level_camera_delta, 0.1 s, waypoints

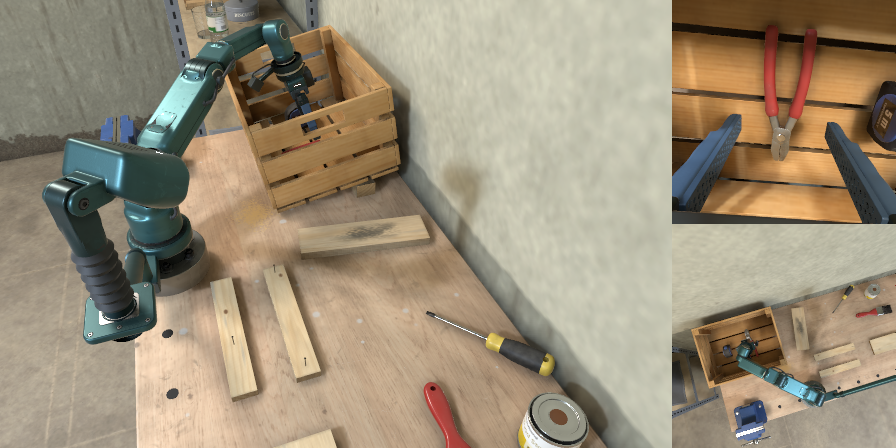R -75 574 1048, 25 97 8, -31 0 95, 80. Camera 682, -2 64 77, 100 3 0

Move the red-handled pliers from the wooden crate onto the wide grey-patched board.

R503530500500501500500
